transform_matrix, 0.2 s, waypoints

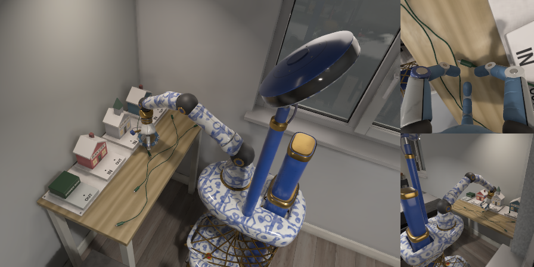R 570 13 46, -22 24 -95, 57 -76 -32, 30, tips 0 -23 133, 20 11 132, -20 12 132. Base. Camera -133 962 1277, 29 -67 -68, -88 -47 9
matrix: 0.795 0.566 -0.220 0.570 0.606 -0.758 0.239 0.013 -0.031 -0.323 -0.946 0.046; gripper: 0.030; thumb: 0.000 -0.023 0.133; index: 0.020 0.011 0.132; middle: -0.020 0.012 0.132
base: 0.000 0.000 0.000

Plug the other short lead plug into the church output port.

matrix: 0.842 0.522 -0.137 0.566 0.539 -0.828 0.157 0.017 -0.032 -0.206 -0.978 0.043; thumb: 0.000 -0.022 0.134; middle: -0.020 0.012 0.133
